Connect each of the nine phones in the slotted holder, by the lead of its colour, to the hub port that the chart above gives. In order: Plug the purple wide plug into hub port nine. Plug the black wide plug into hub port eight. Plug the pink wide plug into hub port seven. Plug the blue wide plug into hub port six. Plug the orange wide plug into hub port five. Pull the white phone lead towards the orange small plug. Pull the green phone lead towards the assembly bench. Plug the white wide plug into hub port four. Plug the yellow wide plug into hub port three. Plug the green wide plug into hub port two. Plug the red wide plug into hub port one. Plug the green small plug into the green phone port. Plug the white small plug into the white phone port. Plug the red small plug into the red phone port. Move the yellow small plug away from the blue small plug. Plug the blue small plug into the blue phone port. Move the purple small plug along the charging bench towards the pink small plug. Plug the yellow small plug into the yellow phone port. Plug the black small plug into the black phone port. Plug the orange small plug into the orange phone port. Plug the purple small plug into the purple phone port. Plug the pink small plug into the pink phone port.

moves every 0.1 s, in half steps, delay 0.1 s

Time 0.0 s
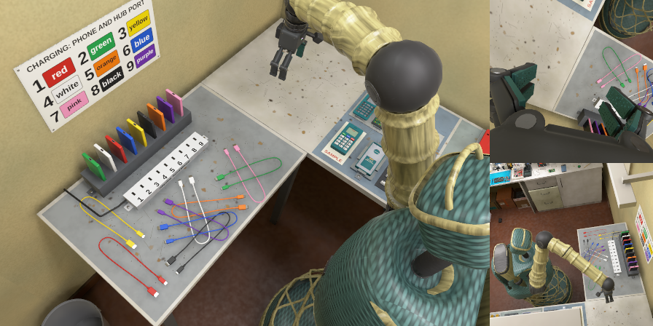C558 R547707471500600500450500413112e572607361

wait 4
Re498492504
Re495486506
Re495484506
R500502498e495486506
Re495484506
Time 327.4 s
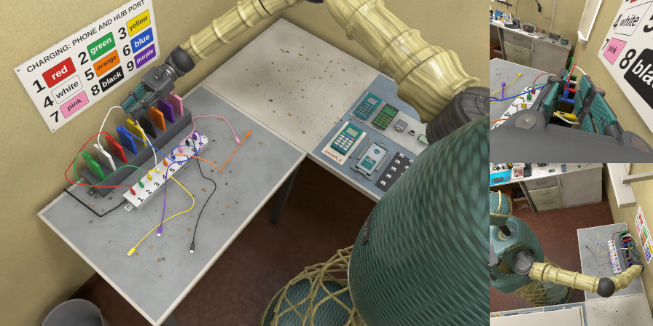C558 R431721436440521423421500562024e558631475

R546410458521488514500
R549434444532478521500e541436512
R545454440540468526500e522446502
R540470439542462528500e507446493
R533474443542458528500
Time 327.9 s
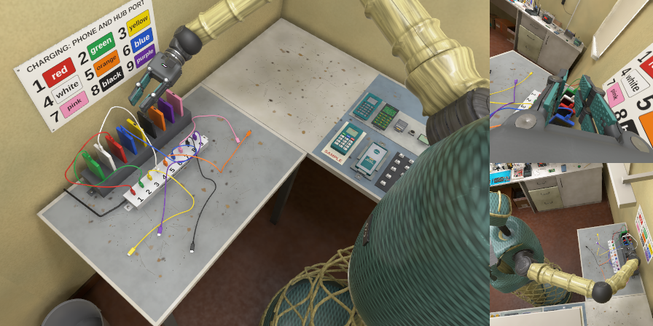C558 R443704422451533419414468539024e568613478

R533480445542456530500
R531484447540454530500
R529488448538452527500
R526488452536452527500
R526492450534450529500
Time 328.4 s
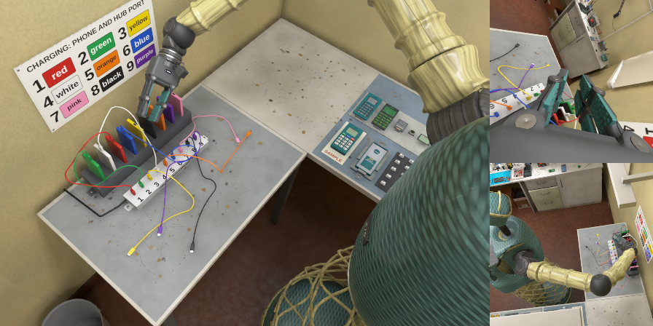C558 R452700408474553419421440486024e564600472

R526492450532450529500
R524494452530450529500
R522498454528450529500
R522502456526448528500
R520504458526448528500
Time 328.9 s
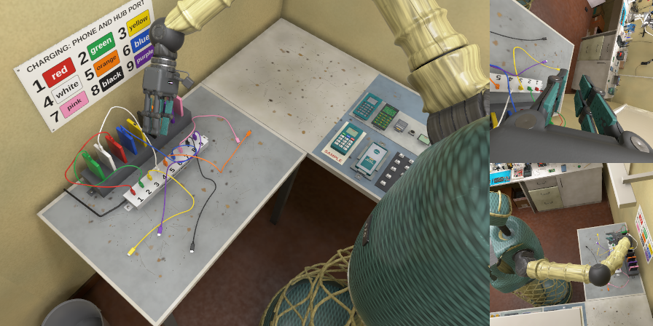C558 R458699396494569428459433438024e557590464

R516508459526450528500
R516512459525450530500e475476470
R513518461524450528500
R509522463526448528500
R505526466526448526500
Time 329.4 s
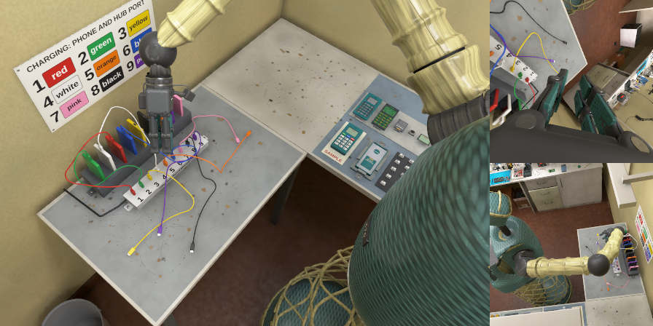C558 R462703385503584446512446416024e549583455

R505530468528448525500
R502534472528450525500
R500536472528448523500
R496544474528446519500e444480429
R492548475529446517500e441484422
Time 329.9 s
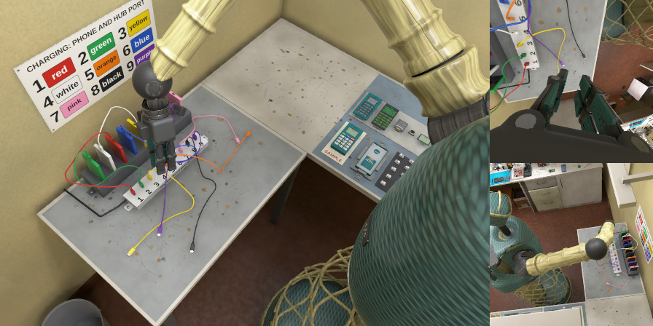C558 R462713378505596472562475426024e536576439

R492556475529444515500e437490414
R490560473529444513500e434498408
R488570475527446510500
R486580477524446506528
R484596477520450504500
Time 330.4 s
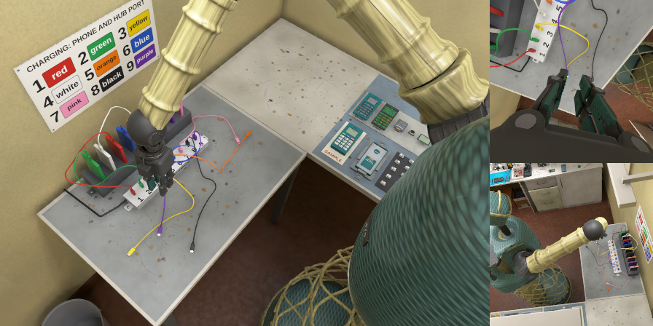C558 R459731371503600499594497465026e517578416

R482604476516458503500e433562422
R486612481510470501500e441578443
R489614483504482500500e448586457
R493602489e459580468
R494582495e470566475
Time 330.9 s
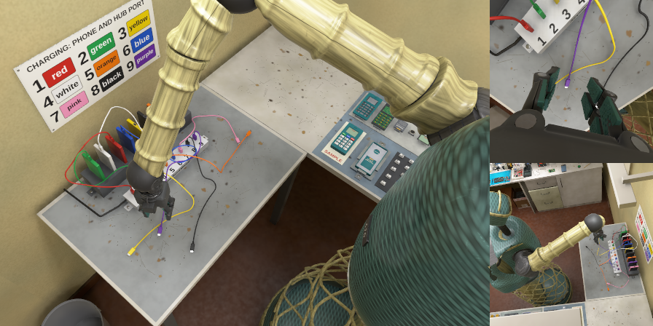C558 R456761366502600507599499489052e502599401

R498556498500500502500e481544482
R500534498e489526489
R500514500
hold
hold
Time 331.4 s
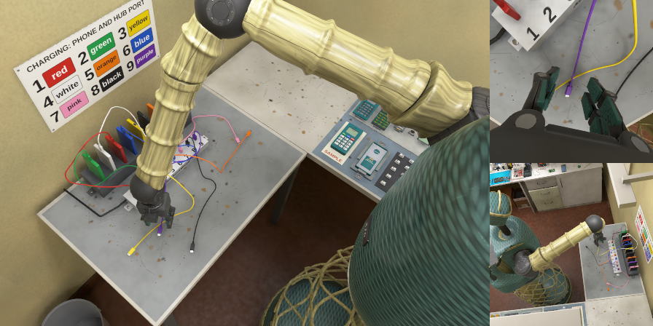C558 R455769366501600507599500490052e499606399

hold
hold
R500500502
hold
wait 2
R502502496500500500471
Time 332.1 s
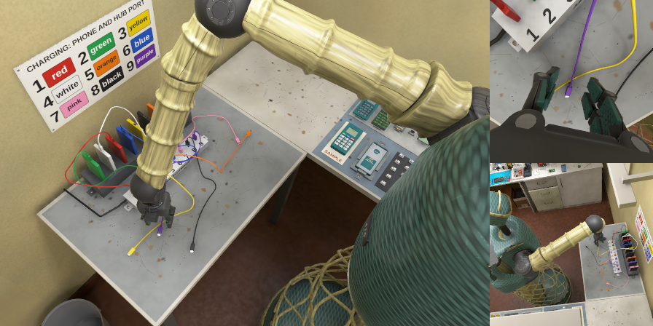C558 R455769366501600507599500490052e499606399

R503504494502500500500
R503508492504500498500
R501510490506500499500
R503512488510498499500
R503512488514498499500
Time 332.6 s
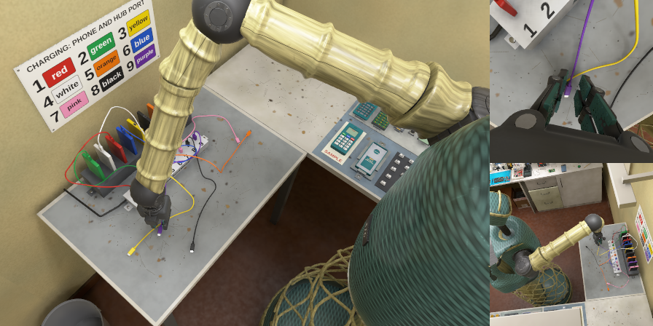C558 R456772365502599510599500490023e497607392

R503512488516498499500
R501512488514498499500
R501512494510498499500
R500514496506498499500
R500512498
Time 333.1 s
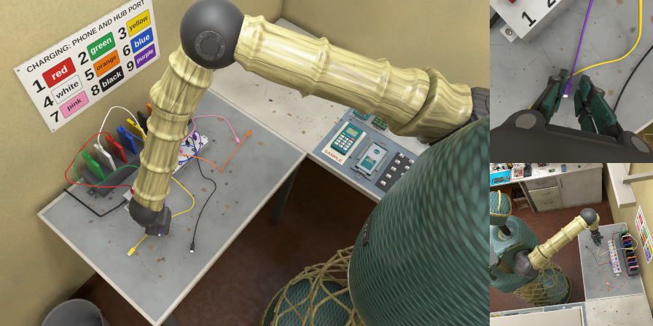C558 R456775362502598522600499492023e494609380

R500508500502500500486
R498504500
R494504499
hold
hold
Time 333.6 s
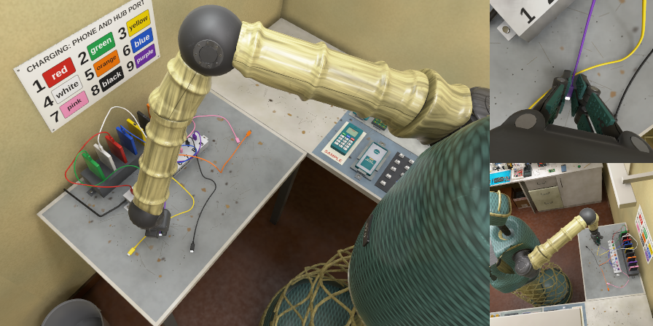C558 R456776362503597523600499492012e493610380

hold
R500492500
R502476500
R516454501498498500500e513454511
R532438503498490500500e521434514
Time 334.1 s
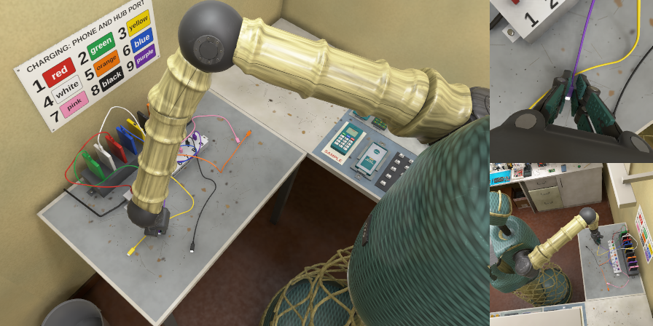C558 R457771362502597522600499493011e495605380

R551436509496474500500e525422508
R567440510496458500500e528418502
R573454516496446500500e527426494
R570468520496442500500e523440484
R564482526498446500500e518454478
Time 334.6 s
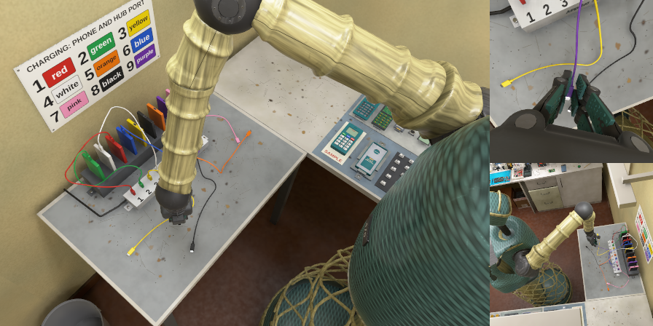C558 R474757366493598518595501532011e502584378

R560488529498450500500e514470499
R559494535500450498500e514486547
R559500541500450500500e516500590
R558506545500448502500e522514616
R560510553502448504500e525520621
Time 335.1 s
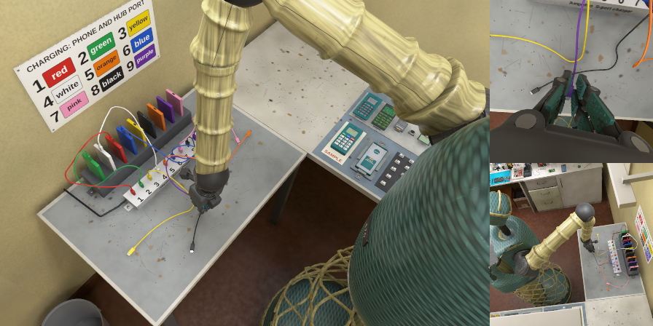C558 R490756376486598512569502572011e507581395

R561516562504446504500e530528619
R562522568506446505500e534534617
R562534576506454505500e534542611
R559542578504464502500e535552605
R548550567502478500500e539560606
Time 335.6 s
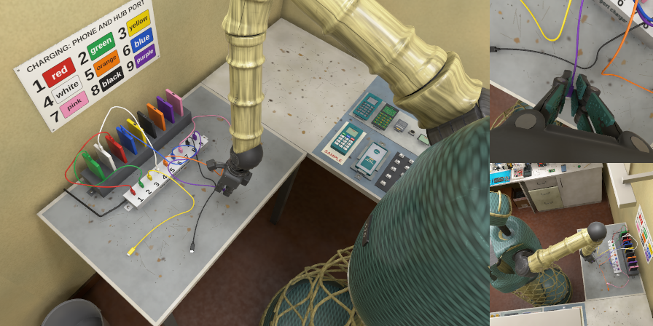C558 R507763394478597507531500595011e516592426

R534552549502490500500e541570600
R520544528e532562573
R507530513e518546542
R502520502e512530527
R500512498e510522521
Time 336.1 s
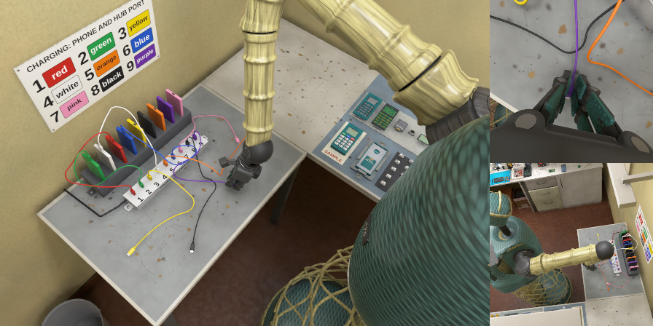C558 R512774402477597506526500597011e524606443

R500508498e510516519
R500506500e512516519
R500504500
R498502498
hold
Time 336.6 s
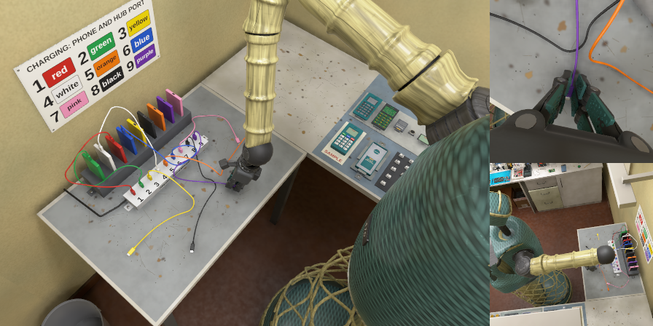C558 R512776401477597506526500596011e526609447

hold
R500498500500500500510
hold
hold
hold
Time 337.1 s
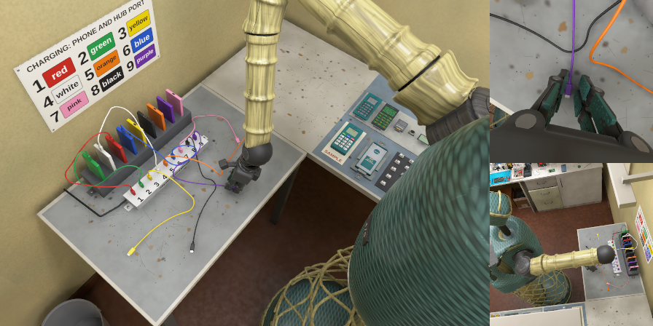C558 R512775401477597506526500596022e526609446

hold
R500494500e507498507
R500486500e517494516
R500476500e524484522
R500468498500500500530e521478514
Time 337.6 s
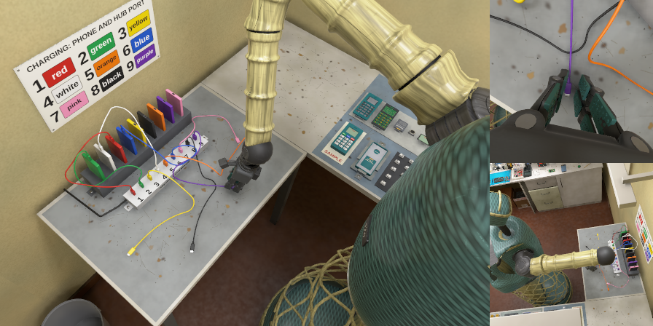C558 R512773401477597506526500596022e529607449

R500472498e512474503
R500480500e504480496
R502490500e502488498
hold
R500500500
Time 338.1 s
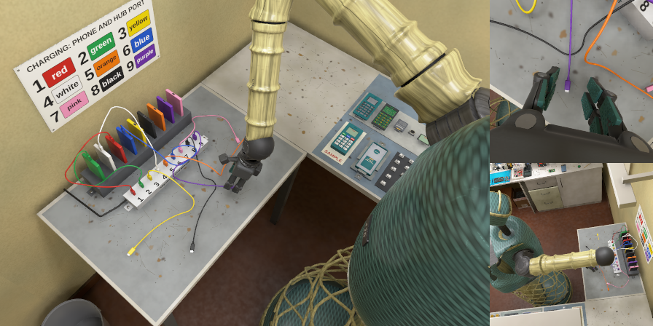C558 R512768401477597506526500596052e531603450

hold
hold
hold
hold
hold
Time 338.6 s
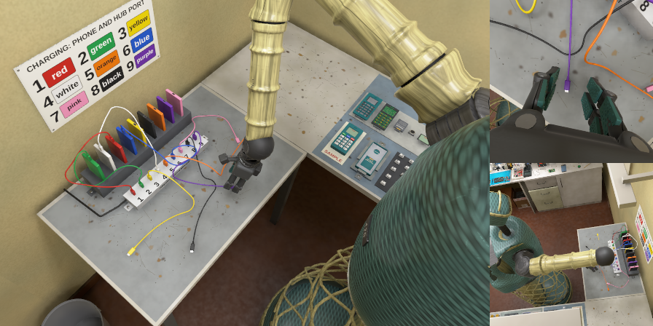C558 R512768401477597506526500596052e531603449

hold
hold
hold
hold
hold
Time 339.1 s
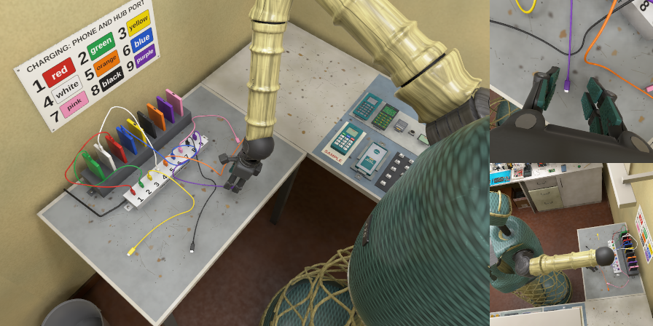C558 R512768401477597506526500596052e531603449

hold
hold
R500498498
R500488498
R498476496
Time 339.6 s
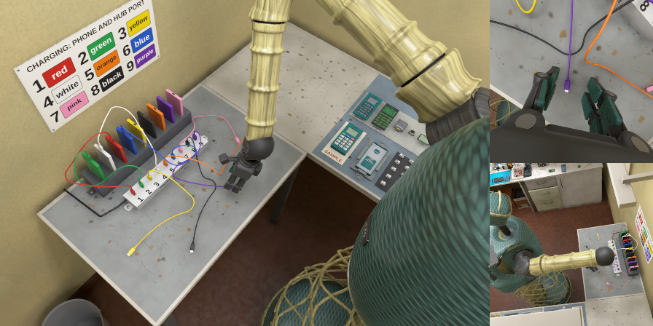C558 R512767401477597506526500596052e531602449

R493458485500502500500
R486442473498508500500
R474434456496520498500
R465436445492534495500
R457446440490546495500
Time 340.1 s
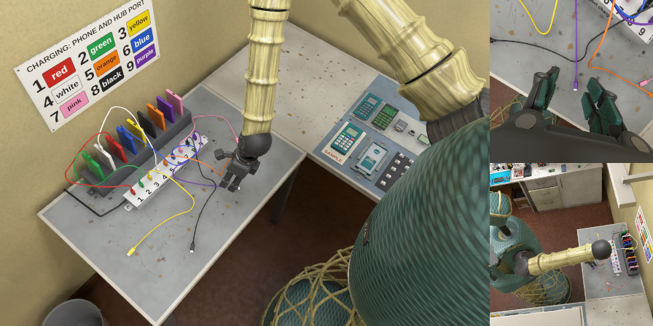C558 R507752393480598506540502592052e529587440

R455460444490552495500
R455470446490556495500
R452474448490556495500
R448480447490554495500
R444486447490554497500e478506472
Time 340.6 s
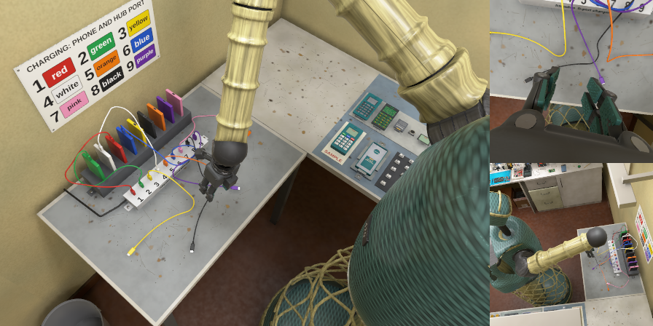C558 R493744378488599507580506559052e523580427

R440492449492554495500e476516478
R438496452494556495500e474522478
R436500452494554495500
R434504454496554496500
R431508458496554498500e468534471
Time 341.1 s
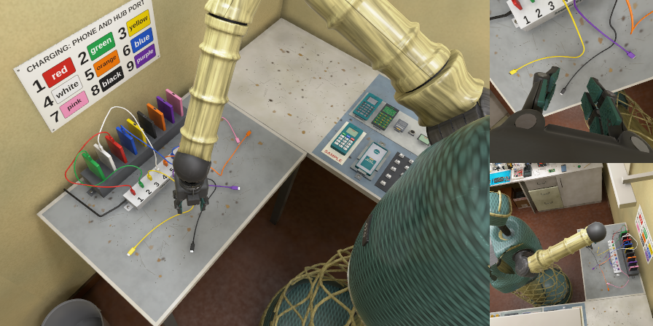C558 R476743365496600507599504510052e515586419

R429512458496556498500e468540473
R429516462498556496500e466544471
R427522463498554496500
R421530465500552498500
R419538467502546498500
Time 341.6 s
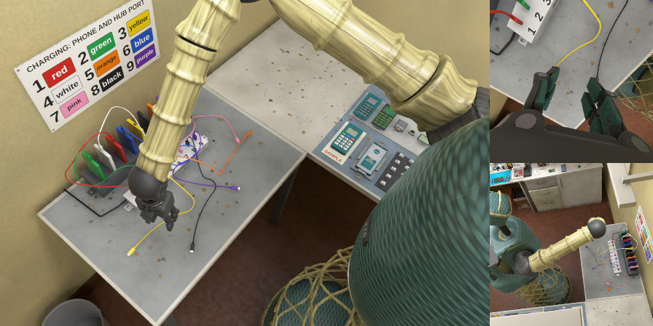C558 R456749355503600506591500459052e505599410

R420550469500534500500e463572459
R428564476500524500500e467582465
R449570487500512502500e473576469
R467568491e480564476
R484550497
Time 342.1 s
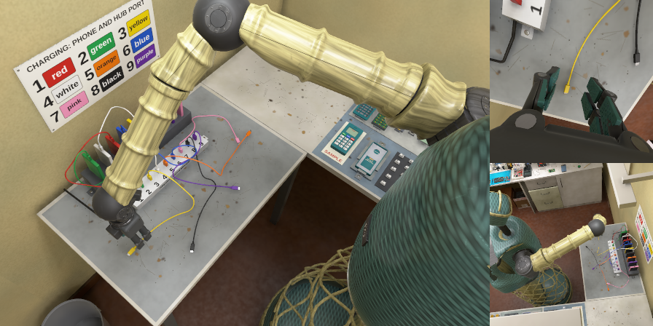C558 R439766349505600505581499442052e497619401

R496532500
R500514502
hold
hold
hold
hold
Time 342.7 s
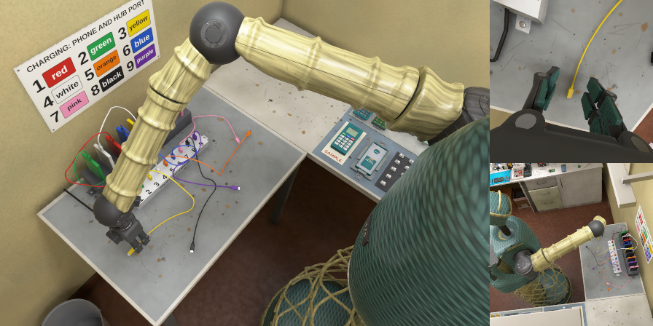C558 R439770349504600505582500442052e496622400

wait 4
R502502500500500500468
R502506498
R504512496
R505516494
R502522496500496500500
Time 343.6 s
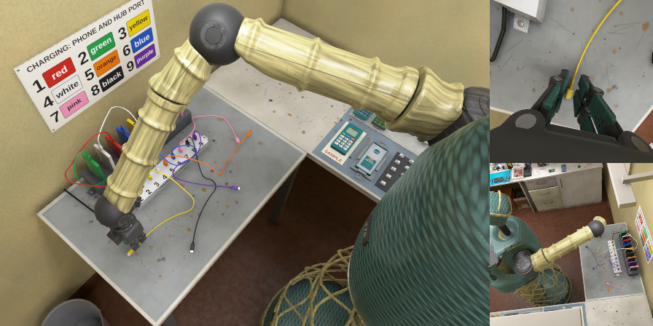C558 R439772349504600505582500442020e496624399

R498524500500492500500
R489516507
R479504512
R477500514e501514508
R483504511e499518506
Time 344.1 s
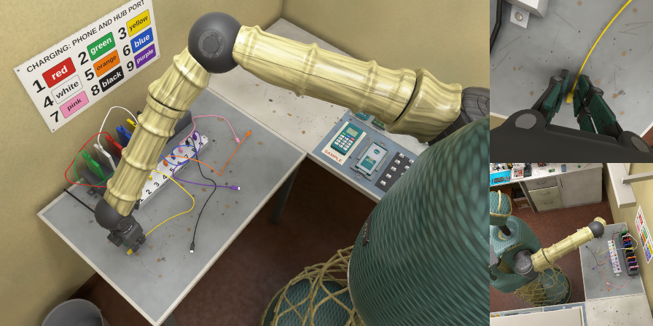C558 R436775350504600506584500445020e495628399

R491506507e498512500
R496508502502500500500e500506498
R498508504502500500489
hold
hold
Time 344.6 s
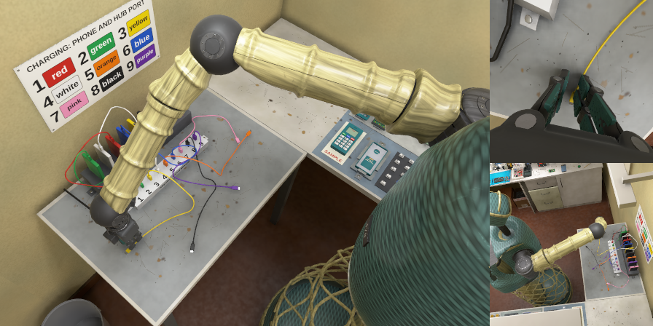C558 R435776351505600505584499446014e496630400

R500508500
hold
hold
R500498500
R500492500502500500540
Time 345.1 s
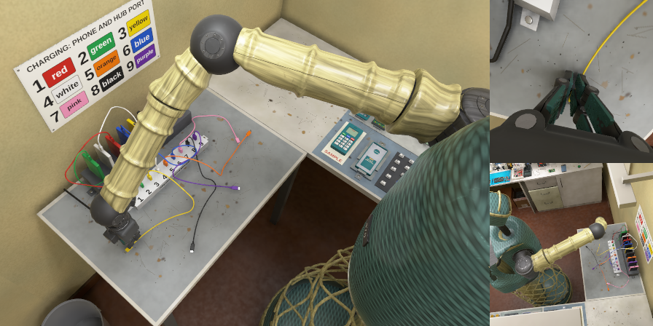C558 R435776351504600505584499446008e496630400

R500492498502500500540
R500496498502500500540
R500500498500500500523
R500500500
hold
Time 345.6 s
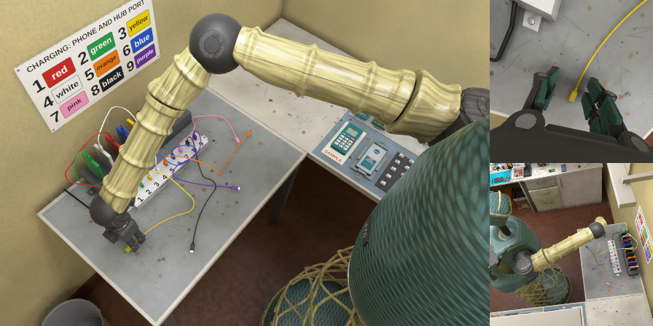C558 R434775351504600506584500446052e495629400

R502496500
R502484498
R500474498
R500474500
R500480500
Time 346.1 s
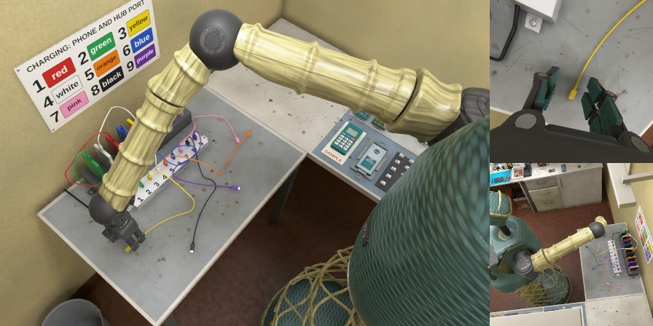C558 R435771351504600506584500446052e496625400

R500490500
hold
R500500500
hold
hold
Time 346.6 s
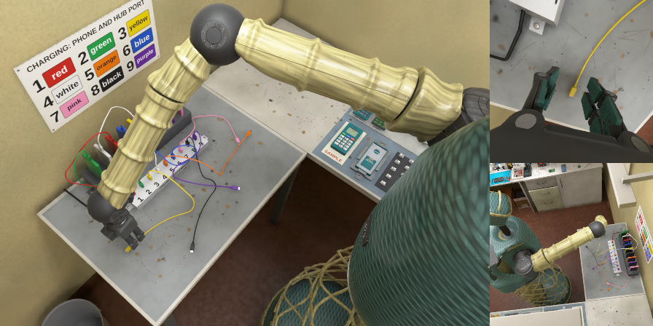C558 R434769351504600506584500446052e496624400

hold
R502502500500502500471
R504506498
R507510495500502500500
R508516495500504500500
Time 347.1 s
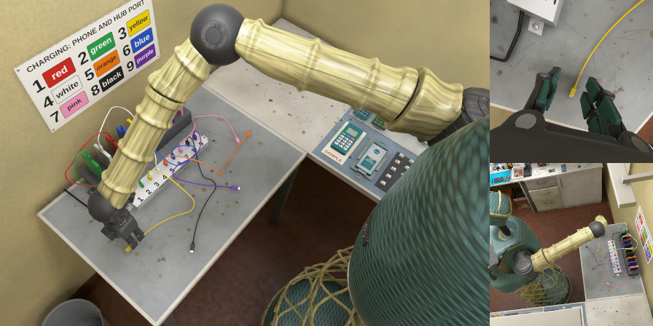C558 R435770351504600506583500445026e496624400

R510520495500508500500
R512524495500512500500e498514498
R508522495e496518496
R504520500500504500500e496518496
R500514500e497512494
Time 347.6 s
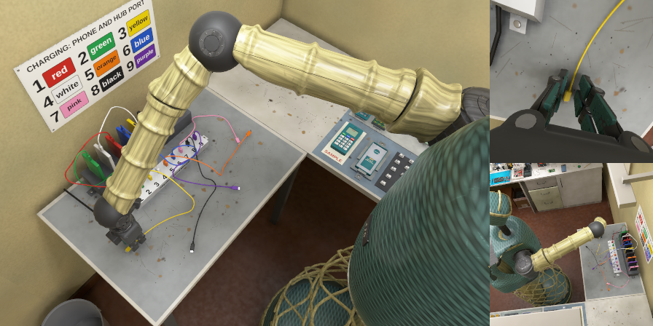C558 R437776350505600505579499439023e495628399

R500508500e498508498
Re498504498
hold
hold
R500502500500500500486
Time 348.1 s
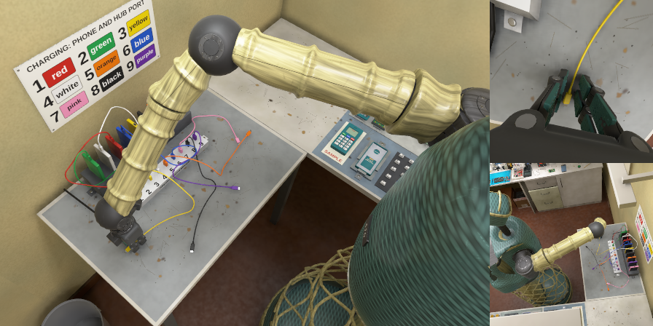C558 R437777350505600505579499439023e495629398

hold
R500502500
hold
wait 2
R504492502502500500490
R508478503
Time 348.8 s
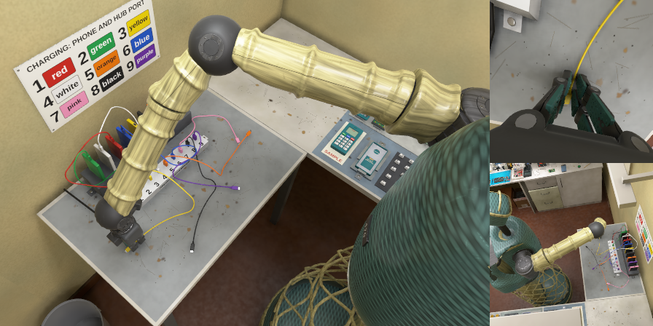C558 R438777350505600505579499439012e495628398

R520456504500498500500
R535440509498494500500e517440532
R554430521496486504500e529424553
R568426530492474505500
R571432536487464509500
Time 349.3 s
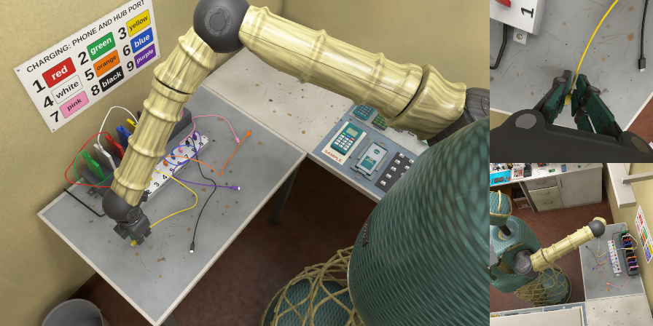C558 R447763353501600504584501445012e501610408

R571438538487456513500
R563448540486450519500e561438584
R557454539486448523500e565450586
R551460539486448523500
R547462540488448525500
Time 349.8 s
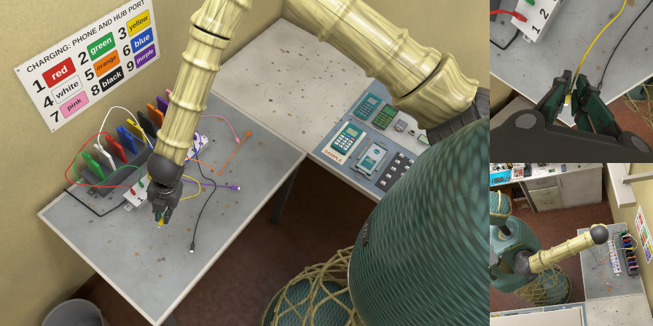C558 R464748364486598489598512485012e518593429

R541466540489448529500e571480585
R537468539493450532500e580500597
R530470543495452532500e589518606
R526472544495452534500e595526603
R520472544497452538500e600534599
